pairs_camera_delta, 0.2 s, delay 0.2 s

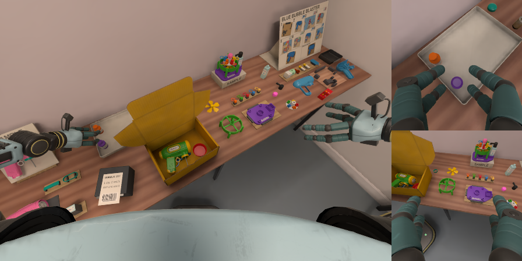R 384 -30 482, -49 -19 85, 77 -56 32, 112, tips 19 -66 131, 19 66 131, -19 66 131, -19 -66 131. L -448 19 670, 14 -9 99, 97 21 -12, 37, tips 19 27 131, 19 -27 131, -19 -27 131, -19 27 131. Base. Head 0 60. Camera 710, 0 -50 -87

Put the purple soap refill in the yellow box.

R: position x=+0 y=+0 z=+0 index index_x=+0 index_y=+0 index_z=+0 middle middle_x=+0 middle_y=+0 middle_z=+0 | L: position x=+2 y=+13 z=+38 grip=-6 thumb thumb_x=+0 thumb_y=-6 thumb_z=+0 index index_x=+0 index_y=+6 index_z=+0 middle middle_x=+0 middle_y=+6 middle_z=+0 ring ring_x=+0 ring_y=-6 ring_z=+0 | base forward=+0 left=+0 turn_left=+0.0
